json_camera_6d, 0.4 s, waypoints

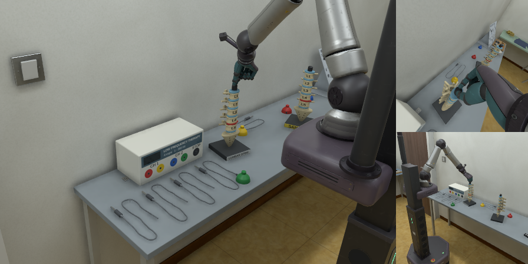R 148 -195 1485, -32 77 56, 51 -36 78, 0, tips 15 36 124, 16 58 126, 6 43 74, -10 40 66, -22 39 60. Base. Camera 817, 4 -89 -46
{"arm": {"position": [0.148, -0.195, 1.485], "rotation": [-0.799, -0.533, 0.280, 0.511, -0.356, 0.782], "gripper": 0.000, "thumb": [0.015, 0.036, 0.124], "index": [0.016, 0.058, 0.126], "middle": [0.006, 0.043, 0.074], "ring": [-0.010, 0.040, 0.066], "little": [-0.022, 0.039, 0.060]}, "base": [0.000, 0.000, 0.000]}

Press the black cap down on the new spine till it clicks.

{"arm": {"position": [0.148, -0.199, 1.484], "rotation": [-0.800, -0.529, 0.284, 0.512, -0.354, 0.783], "gripper": 0.022, "thumb": [0.014, 0.023, 0.124], "index": [0.014, 0.073, 0.125], "middle": [0.006, 0.043, 0.073], "ring": [-0.010, 0.040, 0.066], "little": [-0.021, 0.039, 0.060]}, "base": [0.000, 0.000, 0.000]}
